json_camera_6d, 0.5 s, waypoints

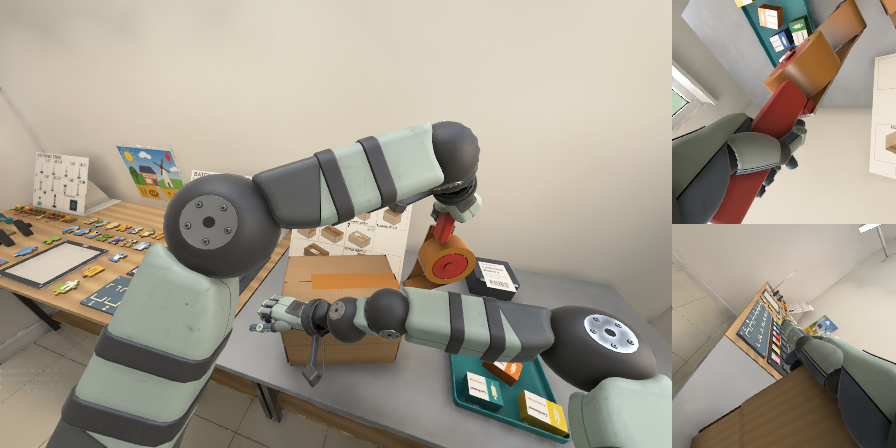R -121 230 488, -32 69 65, -82 -55 17, 0, tips 54 80 67, 19 68 88, 4 71 93, -12 66 89. L 232 -47 480, 11 -25 96, -75 -66 -8, 0, tips 48 -53 87, 17 -30 91, 3 -21 66, -6 -17 63. Base. Head 17 32. Camera 587, 0 -85 -53
{"right": {"position": [-0.121, 0.230, 0.488], "rotation": [-0.475, 0.474, -0.742, -0.818, -0.548, 0.173], "gripper": 0.000, "thumb": [0.054, 0.080, 0.067], "index": [0.019, 0.068, 0.088], "middle": [0.004, 0.071, 0.093], "ring": [-0.012, 0.066, 0.089]}, "left": {"position": [0.232, -0.047, 0.480], "rotation": [-0.656, 0.709, 0.259, -0.746, -0.661, -0.080], "gripper": 0.000, "thumb": [0.048, -0.053, 0.087], "index": [0.017, -0.030, 0.091], "middle": [0.003, -0.021, 0.066], "ring": [-0.006, -0.017, 0.063]}, "base": [0.000, 0.000, 0.000], "head": [0.304, 0.558]}

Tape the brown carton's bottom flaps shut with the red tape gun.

{"right": {"position": [-0.120, 0.234, 0.491], "rotation": [-0.479, 0.470, -0.741, -0.818, -0.546, 0.182], "gripper": 0.000, "thumb": [0.054, 0.080, 0.067], "index": [0.019, 0.067, 0.088], "middle": [0.004, 0.071, 0.093], "ring": [-0.011, 0.065, 0.089]}, "left": {"position": [0.208, -0.033, 0.488], "rotation": [-0.737, 0.643, 0.209, -0.672, -0.732, -0.115], "gripper": 0.000, "thumb": [0.043, -0.063, 0.080], "index": [0.017, -0.027, 0.089], "middle": [0.004, -0.020, 0.061], "ring": [-0.006, -0.016, 0.058]}, "base": [0.000, 0.000, 0.000], "head": [0.303, 0.559]}
